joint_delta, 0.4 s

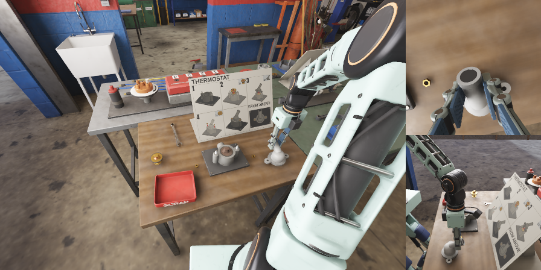R joints 34 26 13 103 -7 51 -32, 471 -192 930, 0 0 -100, 26 -97 0, 28. Torso joints 321. Base. Camera 2 133 1459, 71 -1 -71, -2 -100 0

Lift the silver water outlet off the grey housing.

R497505498503497491504473
